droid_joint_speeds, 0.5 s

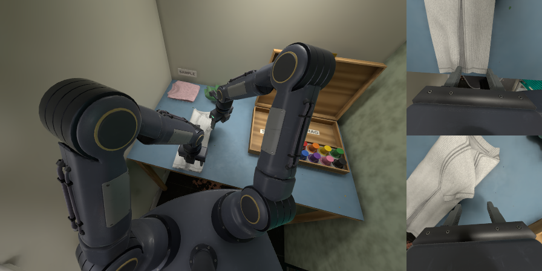R joints -1 37 -5 100 -20 38 -13, 494 -220 62, 8 8 -99, 41 -91 -4, 61. L joints -54 48 -12 113 -9 35 22, 318 -51 60, 0 0 -100, -51 -86 0, 59. Torso joints 465. Base. Head -15 57. Camera 40 -19 705, 52 -14 -84, -26 -97 0

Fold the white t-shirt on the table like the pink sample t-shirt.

[0.16, 0.02, 0.19, 0.00, -0.09, -0.03, -0.53, 0.45, 0.00, 0.00, 0.00, 0.00, 0.00, 0.00, 0.00, 0.47, 0.000, 0.000, 0.000, 0.000, 0.00, 0.00]
